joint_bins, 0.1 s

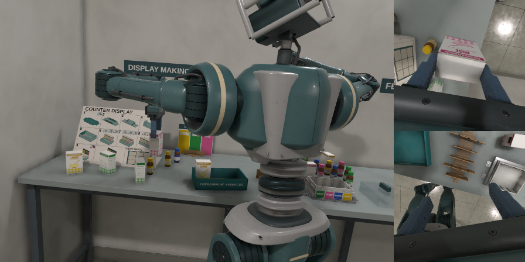R joints 118 73 -90 126 -67 106 -123, 320 -291 349, 0 0 -100, 0 -100 0, 90. L joints 92 39 -91 87 93 -90 -74, 519 194 220, -1 -1 -100, -85 52 0, 66. Torso joints 490. Base. Camera -551 519 482, 88 -42 -21, -42 -91 7

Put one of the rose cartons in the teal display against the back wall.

128 128 128 128 127 128 128 209 126 121 129 131 127 127 112 150 129 128 128 128
